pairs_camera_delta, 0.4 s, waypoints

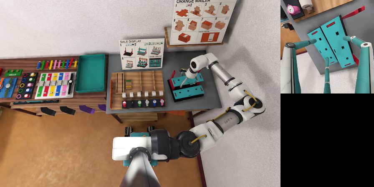R 377 -92 1080, 3 35 94, 70 -67 23, 100, tips 0 -50 199, 60 35 199, -43 25 199. Base. Camera 1155, -1 -36 -93

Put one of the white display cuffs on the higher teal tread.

position x=-126 y=+43 z=-41 rotation rx=-0.6 ry=-4.6 rz=-10.7 grip=-15 thumb thumb_x=+0 thumb_y=+11 thumb_z=+0 index index_x=-6 index_y=-3 index_z=+0 middle middle_x=+11 middle_y=-5 middle_z=+0 | base forward=+0 left=+0 turn_left=+0.0
